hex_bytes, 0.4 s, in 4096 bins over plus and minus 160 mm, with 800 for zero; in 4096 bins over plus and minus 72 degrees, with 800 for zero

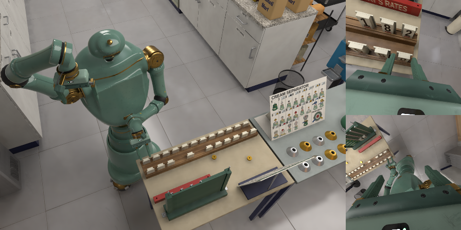R -353 731 640, 2 100 -5, -99 2 -13, 110. L -164 1313 706, 28 70 -65, -92 1 -39, 43. Base. Camera 1364, 0 79 61, 100 0 0

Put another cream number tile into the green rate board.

80080080080080080000077280289F8008008009CD800800800
